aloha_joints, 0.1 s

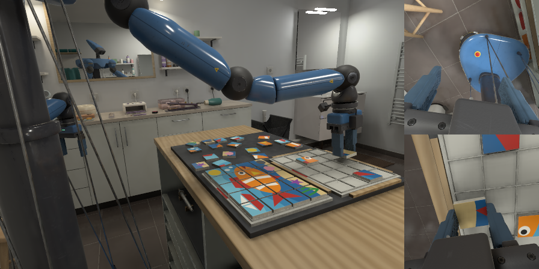R joints 74 47 49 -2 -92 67, 242 -821 921, -2 -8 -100, -62 78 -6, 47. L joints 1 -32 140 0 -109 -1, 235 217 881, 0 0 -100, 0 -100 0, 94. Torso joints 702. Base. Camera -527 -567 1172, 94 25 -25, 25 -97 -6
[0.016, -0.550, 2.447, 0.004, -1.897, -0.016, 1.00, 1.295, 0.819, 0.863, -0.038, -1.605, 1.176, 0.50, 0.702, 0.000, 0.000, 0.000]

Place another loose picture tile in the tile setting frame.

[0.017, -0.550, 2.447, 0.004, -1.897, -0.017, 1.00, 1.300, 0.826, 0.845, -0.041, -1.583, 1.216, 0.38, 0.702, 0.000, 0.000, 0.000]
